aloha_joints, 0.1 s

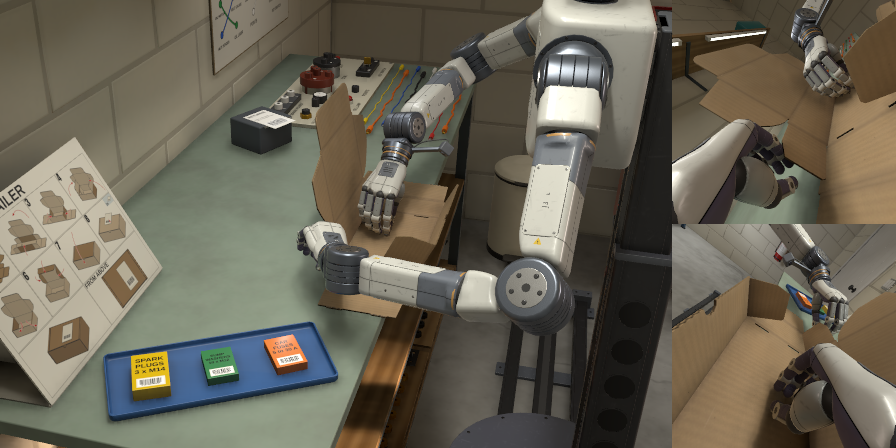R joints 52 41 -89 110 -110 31 159, 396 -4 860, 3 19 -98, 12 97 19, 11, tips 15 34 124, 22 60 126, 4 60 125, -12 60 122, -28 62 109. L joints -1 47 -18 99 -61 41 83, 480 205 887, 43 -45 -78, -23 78 -58, 9, tips 15 -35 125, 21 -59 125, 4 -59 125, -12 -59 121, -28 -62 109. Torso joints 774. Base. Camera 100 1541 1704, 22 -85 -47, -97 -26 1
[-0.025, 0.821, -0.308, 1.731, -1.072, 0.711, 1.451, 0.10, 0.015, -0.035, 0.125, 0.021, -0.059, 0.125, 0.004, -0.059, 0.125, -0.012, -0.059, 0.121, -0.028, -0.062, 0.109, 0.906, 0.722, -1.548, 1.914, -1.917, 0.542, 2.778, 0.11, 0.015, 0.034, 0.124, 0.022, 0.060, 0.126, 0.004, 0.060, 0.125, -0.012, 0.060, 0.122, -0.028, 0.062, 0.109, 0.774, 0.000, 0.000, 0.000]

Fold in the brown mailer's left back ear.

[-0.154, 0.837, -0.248, 1.838, -1.062, 0.649, 1.387, 0.10, 0.015, -0.035, 0.125, 0.021, -0.059, 0.126, 0.004, -0.059, 0.125, -0.013, -0.060, 0.122, -0.027, -0.062, 0.109, 0.894, 0.718, -1.558, 1.891, -1.904, 0.525, 2.751, 0.24, 0.014, 0.023, 0.126, 0.022, 0.060, 0.126, 0.004, 0.060, 0.125, -0.012, 0.060, 0.122, -0.028, 0.062, 0.109, 0.773, 0.000, 0.000, 0.000]
